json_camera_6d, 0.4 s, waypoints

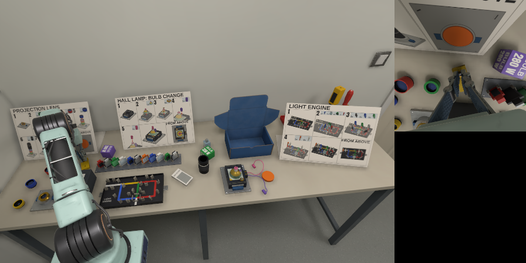R -632 147 1160, 4 74 67, 91 -31 28, 8. Base. Camera 896, -5 -73 -68
{"arm": {"position": [-0.632, 0.147, 1.160], "rotation": [-0.418, -0.597, 0.685, 0.907, -0.309, 0.284], "gripper": 0.008}, "base": [0.000, 0.000, 0.000]}

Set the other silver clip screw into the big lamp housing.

{"arm": {"position": [-0.632, 0.142, 1.154], "rotation": [-0.418, -0.595, 0.686, 0.907, -0.310, 0.284], "gripper": 0.000}, "base": [0.000, 0.000, 0.000]}
